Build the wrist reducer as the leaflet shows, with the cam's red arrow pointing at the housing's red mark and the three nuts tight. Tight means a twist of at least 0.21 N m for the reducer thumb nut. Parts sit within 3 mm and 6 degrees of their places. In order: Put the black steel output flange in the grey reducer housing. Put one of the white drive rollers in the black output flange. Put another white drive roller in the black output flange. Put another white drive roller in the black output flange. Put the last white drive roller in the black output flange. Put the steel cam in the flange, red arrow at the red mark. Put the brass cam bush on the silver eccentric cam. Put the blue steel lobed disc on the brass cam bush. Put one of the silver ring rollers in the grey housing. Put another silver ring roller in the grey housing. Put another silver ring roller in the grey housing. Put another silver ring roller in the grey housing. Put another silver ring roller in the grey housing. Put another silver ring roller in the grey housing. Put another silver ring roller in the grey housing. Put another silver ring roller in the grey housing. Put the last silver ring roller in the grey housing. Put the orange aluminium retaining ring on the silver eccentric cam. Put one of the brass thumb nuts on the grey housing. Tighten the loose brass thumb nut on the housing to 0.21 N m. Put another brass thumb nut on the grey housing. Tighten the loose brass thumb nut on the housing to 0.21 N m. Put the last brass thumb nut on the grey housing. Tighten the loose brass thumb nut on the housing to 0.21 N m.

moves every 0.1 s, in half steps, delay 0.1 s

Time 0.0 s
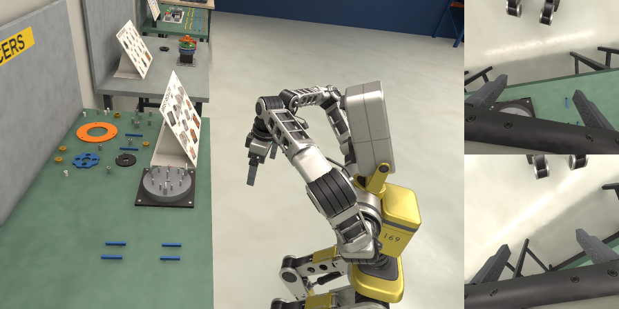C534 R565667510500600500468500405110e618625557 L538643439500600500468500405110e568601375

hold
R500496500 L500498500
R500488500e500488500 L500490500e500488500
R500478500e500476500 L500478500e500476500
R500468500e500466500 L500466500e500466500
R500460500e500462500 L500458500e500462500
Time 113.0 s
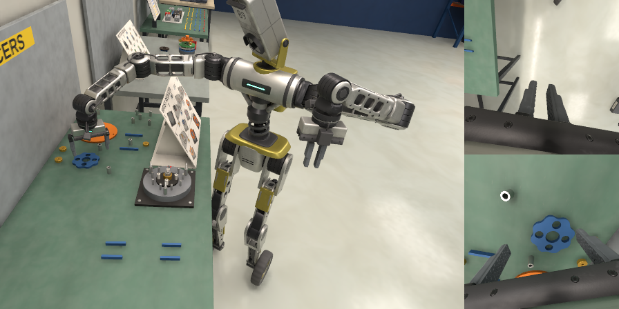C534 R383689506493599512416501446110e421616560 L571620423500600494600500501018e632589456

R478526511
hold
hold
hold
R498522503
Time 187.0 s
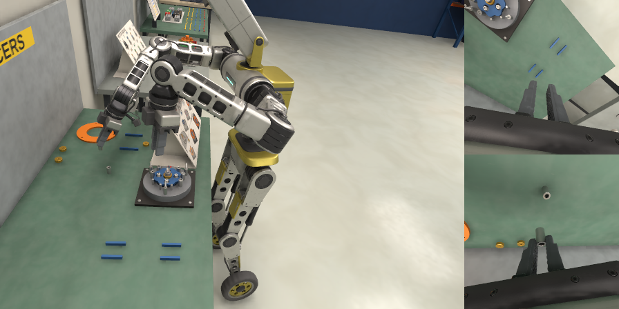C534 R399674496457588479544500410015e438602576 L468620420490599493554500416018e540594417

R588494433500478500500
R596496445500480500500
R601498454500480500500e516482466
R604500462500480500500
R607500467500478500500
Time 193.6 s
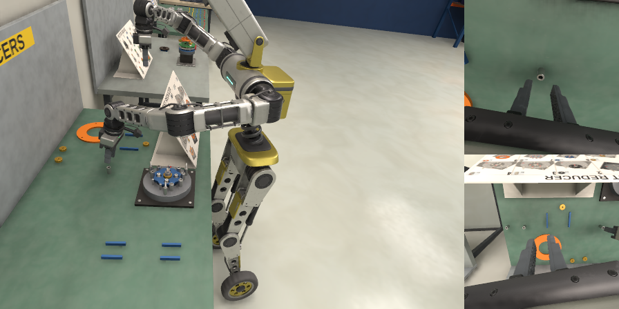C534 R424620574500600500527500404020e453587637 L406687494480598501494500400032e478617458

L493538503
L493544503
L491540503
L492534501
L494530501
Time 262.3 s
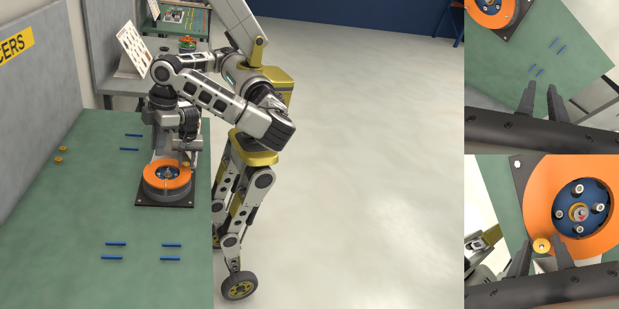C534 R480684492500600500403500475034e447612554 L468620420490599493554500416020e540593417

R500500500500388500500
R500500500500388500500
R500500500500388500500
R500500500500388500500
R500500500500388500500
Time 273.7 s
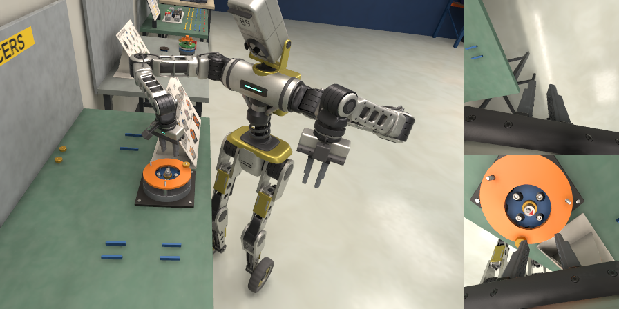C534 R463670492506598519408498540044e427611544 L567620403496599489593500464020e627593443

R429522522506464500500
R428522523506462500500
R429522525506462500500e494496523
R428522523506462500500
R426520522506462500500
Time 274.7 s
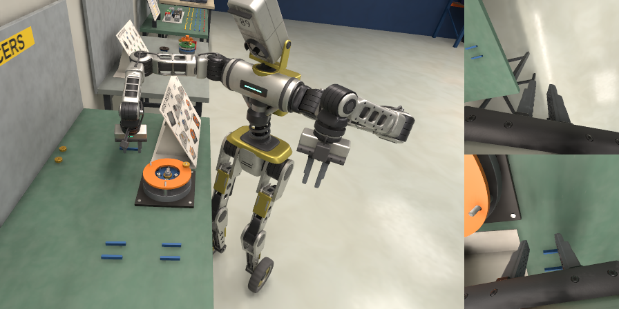C534 R424682504490595529404498472044e424613557 L567620403496599489593500464020e627593443

R429518522506462500500
R426516522507462501500
R425514520506462503500
R426510522504464504500
R425508520503464506500
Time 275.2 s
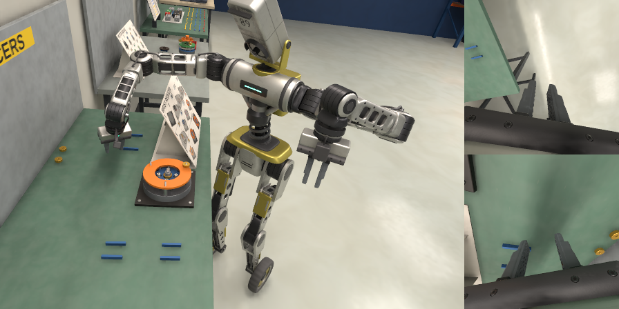C534 R404687510478593529419500441044e424614562 L567620403496599489593500464020e627593443

R425506520503462506500
R425506520503462506500
R425506520503462506500
R423504519503462506500e500494517
R423504519503464506500
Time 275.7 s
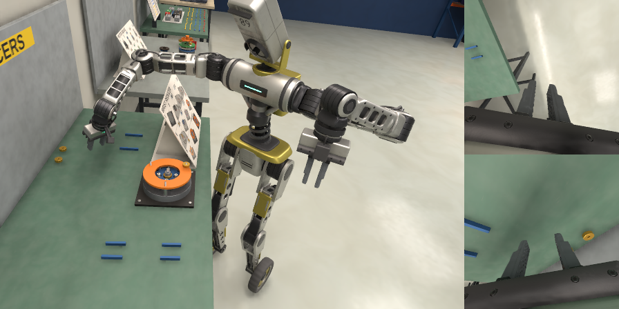C534 R384688515465591521445498417044e423614568 L567620403496599489593500464020e627593443

R431502518503466506500
R459504512503478503500
R484500504
hold
R501500499499500501500
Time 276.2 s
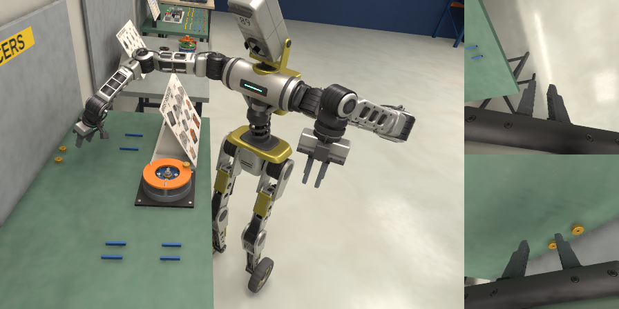C534 R372689518459590516462499407044e423614570 L567620403496599489593500464020e627592443

R501500499
hold
R496500501500498500500
R469502508501484501500
R440504516503470503500
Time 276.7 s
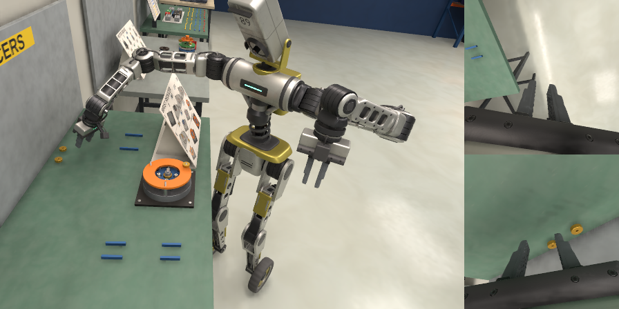C534 R371689518458590514464498407044e423614571 L567620403496599489593500464020e627592443

R426504519503464506500
R428506518503466506500
R440516513501474504500
R455524508500482503500
R476518504
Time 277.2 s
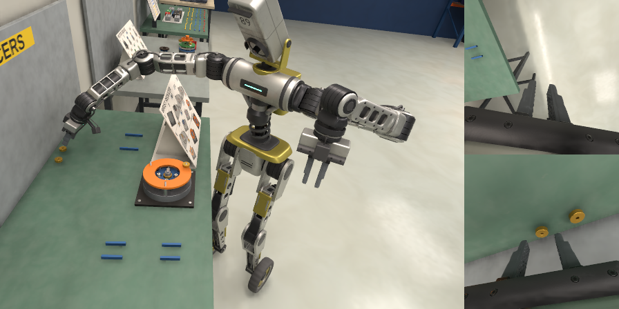C534 R353692523452588504491500400044e424616571 L567620403496599489593500464020e627592443

R493506501
hold
hold
R489524500
R477546503
R476550501
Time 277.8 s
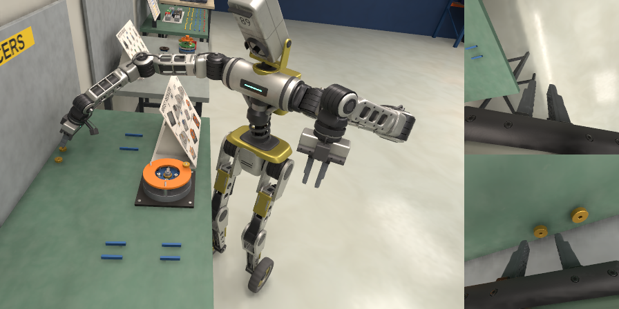C534 R350695523452588503493499400044e424619569 L567620403496599489593500464020e627592443

R479538501
R489520503
R496506501
R500500500
hold
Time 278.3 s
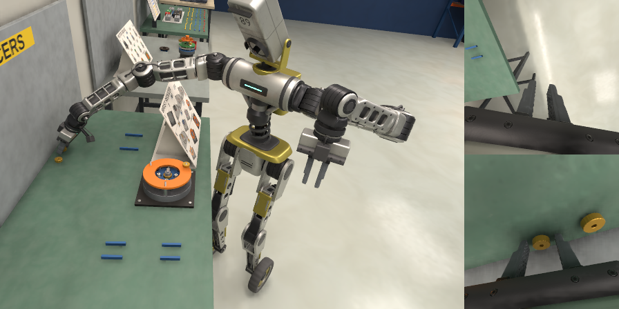C534 R346703523452588503493499400044e425625561 L567620403496599489593500464020e627592443

R500500500500500500460
R500500500500500500460
R500500500500500500467
hold
R503496500
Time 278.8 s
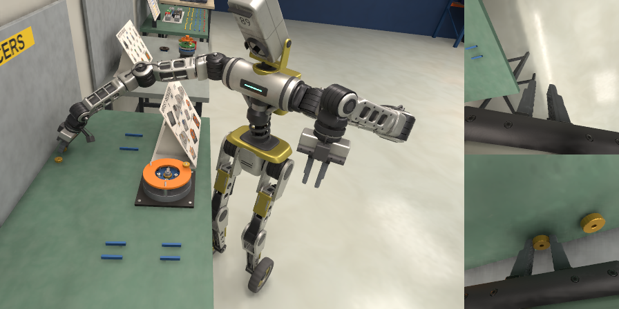C534 R346703523452588503493499400027e425625561 L567620403496599489593500464020e627592443

R514474497
R528452497
R550446491500502500500
R571452481501504499500
R585462473501504499500
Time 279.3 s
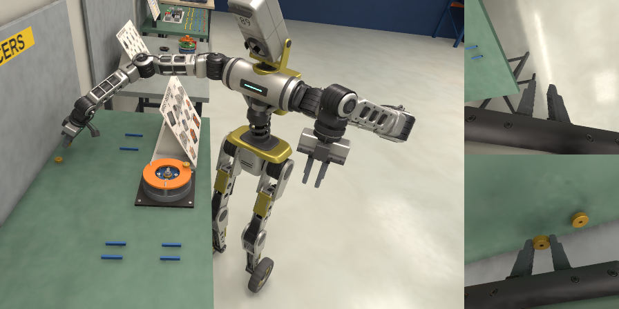C534 R354694522452588503493499400026e424618569 L567620403496599489593500464020e627592443

R592470468500506500500
R597476467500506500500e498480510
R598476466501506499500
R598476466501506499500
R597476464500508500500
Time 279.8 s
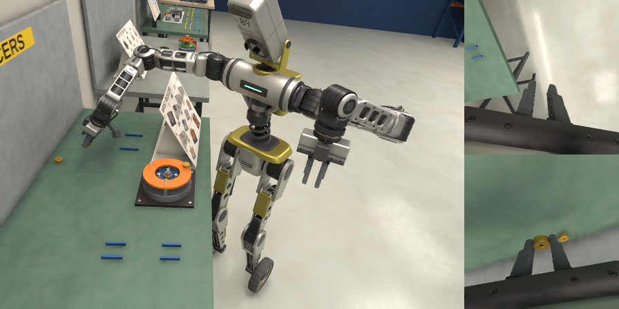C534 R380686513452587506488500401026e424612575 L567620403496599489593500464020e627593443

R598476466500508500500
R599474464500506500500
R598474463500506497500
R597476464500506497500
R598476466500506500500e502488448
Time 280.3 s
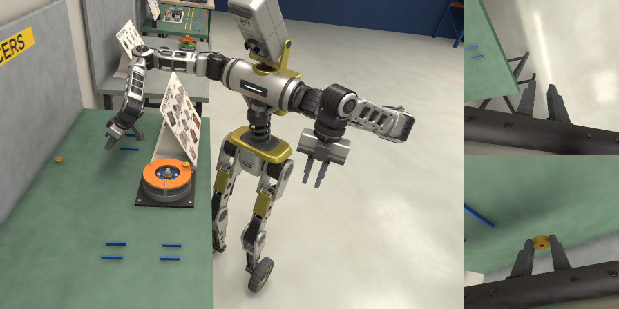C534 R406679504453588508482499402026e423611569 L567620403496599489593500464020e627593443

R598476466500506500500e503488441
R598478466501506499500e508490434
R598480466501506499500
R597484464500506500500
R594494467500506500500
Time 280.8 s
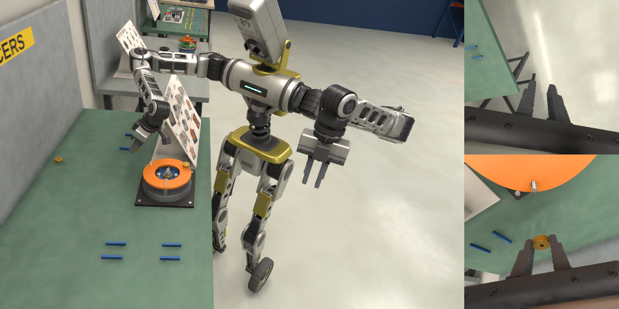C534 R432673495453588511477499403026e425608553 L567620403496599489593500464020e627593443

R571514475500504500500
R545528484500502500500
R520522492
R506508497
R500500500
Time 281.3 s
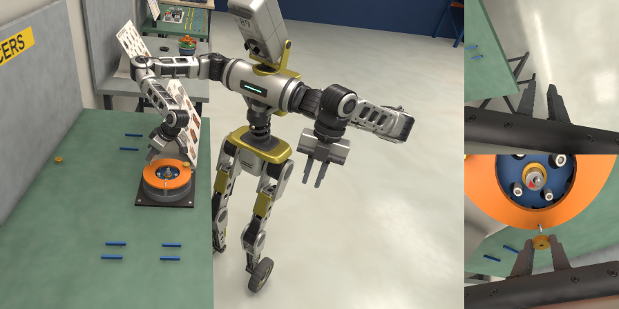C534 R446677490453587512474500403026e429611539 L567620403496599489593500464020e627593443

hold
R500502500
R500506497
R500510497
R500512497
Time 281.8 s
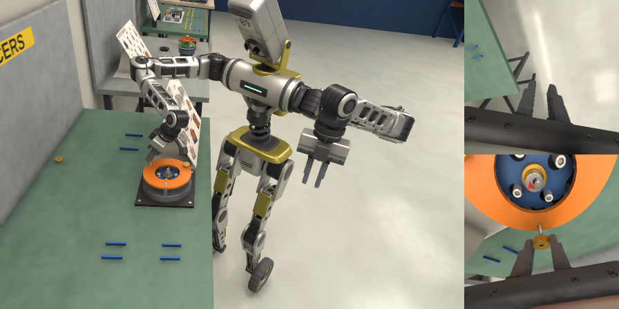C534 R446678490453587512474499403026e429612539 L567620403496599489593500464020e627593443

R501512499
R500514500
R500516500
R500516500
R500512500
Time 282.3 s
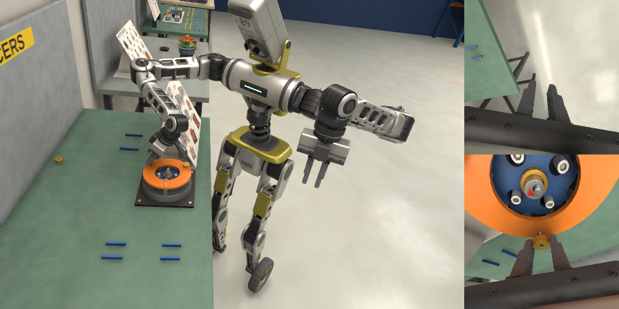C534 R446682490453587512474499403026e430613538 L567620403496599489593500464020e627593443

hold
hold
R500502500500500500510
R500502500500500500508
hold
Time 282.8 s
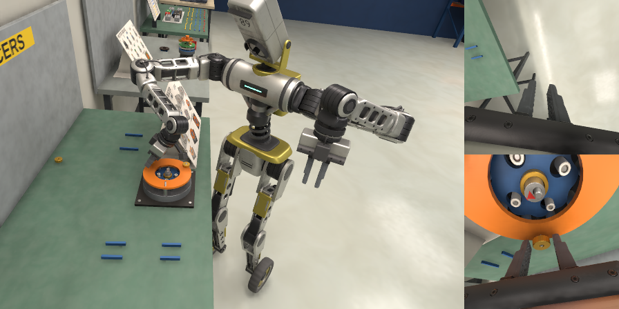C534 R446683490453587512474499403036e430614538 L567620403496599489593500464020e627593443

hold
R500500500500500497500
R500500500497500486500
R500502500492502474500
R500504500490500467500
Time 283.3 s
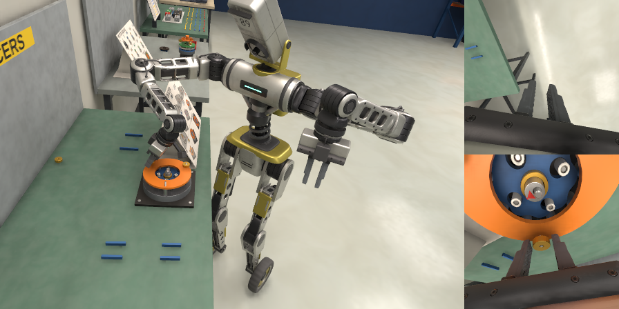C534 R446683490459591511474500403034e429614540 L567620403496599489593500464020e627593443

R503504500492500466500
R501504499492500466500
R501502499490500467500
R500502500490500467500
R501500499492494472500
